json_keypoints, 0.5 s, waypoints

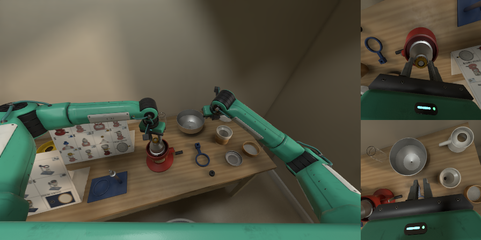R 657 -156 258, 48 8 -88, 16 -99 0, 13. L 527 131 217, 1 0 -100, 21 98 0, 41. Base. Camera 137 1 763, 70 0 -72, 1 -100 0
{"right": {"points": [599.5, -165.1, 363.0, 653.9, -139.2, 257.9, 659.4, -172.1, 257.9]}, "left": {"points": [525.9, 131.0, 336.8, 533.6, 160.4, 216.8, 520.8, 101.1, 216.8]}, "base": [0.0, 0.0, 0.000]}

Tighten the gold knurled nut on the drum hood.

{"right": {"points": [599.5, -165.8, 363.1, 653.9, -139.8, 258.0, 659.4, -172.7, 258.0]}, "left": {"points": [525.2, 132.1, 337.0, 504.1, 151.5, 216.6, 549.1, 110.9, 217.4]}, "base": [0.0, -0.2, 0.000]}
